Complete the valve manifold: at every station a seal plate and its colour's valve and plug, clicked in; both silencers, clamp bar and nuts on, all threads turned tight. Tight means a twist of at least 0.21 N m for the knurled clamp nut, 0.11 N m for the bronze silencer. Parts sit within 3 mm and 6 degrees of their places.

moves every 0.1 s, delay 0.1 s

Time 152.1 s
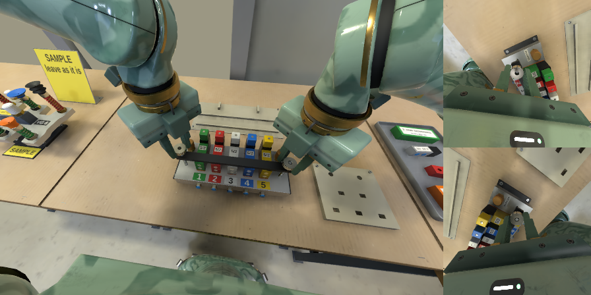C554 R534568288500600500558500419026e603536283 L477568297500600500571500570027e409489292

hold
hold
R500500500499522500500 L501500500500523500500
R500500500500545500500 L501499500501547500500
R500500500500556500500 L501499500500557500500
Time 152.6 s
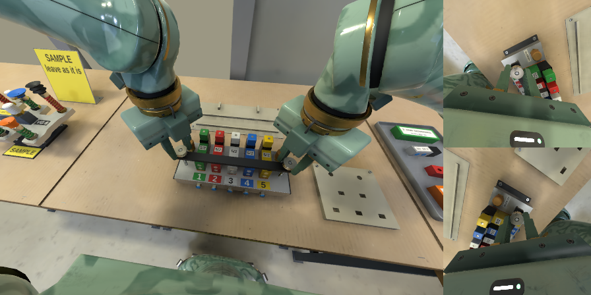C554 R534569288500600499530499405026e604532283 L477569297500600500590500543027e408493295

R500499500500557500500 L501499500500558500500
R500499500500556500500 L502499500500558500500
R501499500500556500500 L502499500500559500500
R501499500500556500500 L502499499500558500500
R501499500500556500500 L502499499500558500500
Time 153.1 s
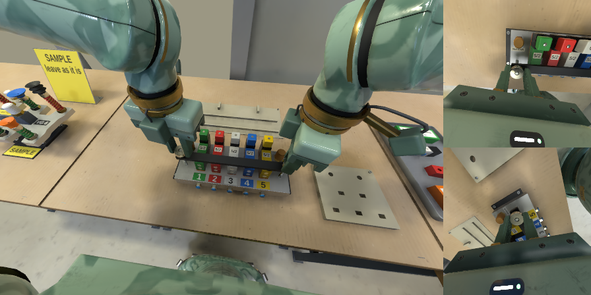C554 R535569288500600499441500419025e607520279 L478569298500600500587500451027e407505301

R501499500500556500500 L501499499500558500500e499527511
R501499499500556500500 L501499499500558500500
R501499499500556500500 L501499499500557499500
R501499499500556500500 L502499499500557499500
R500499499500556500500 L501499499500557500500
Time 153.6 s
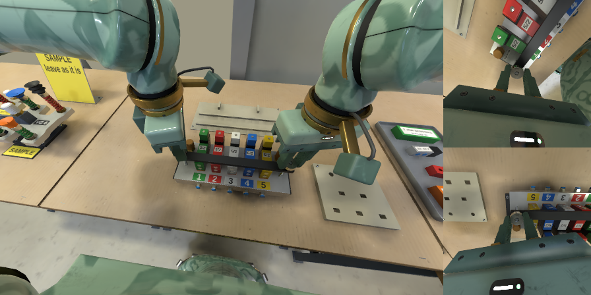C554 R535569288500600499401500510025e606508275 L478568297500600500499500400027e407517305

R500499498500556500500 L501499499500558500500
R500499498500555500500 L501499499500557500500
R500499498500556500500 L501499499500558499500e505524505
R499499498500556500500 L501499499500558499500
R499499498500556500500 L501499499500558500500
